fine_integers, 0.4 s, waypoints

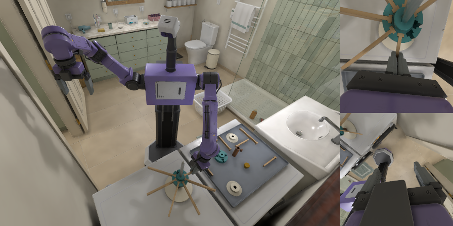R 431 -413 581, 0 0 -100, 0 -100 0, 94. L 589 118 143, 11 -27 -96, -91 -40 1, 7. Base. Camera 1013 -67 1022, -71 6 -70, 4 100 4
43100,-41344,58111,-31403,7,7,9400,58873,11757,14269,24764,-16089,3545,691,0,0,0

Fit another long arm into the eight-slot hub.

43100,-41341,58112,-31398,-2,7,9400,58894,11733,14401,24769,-16086,3550,2191,-1,0,1
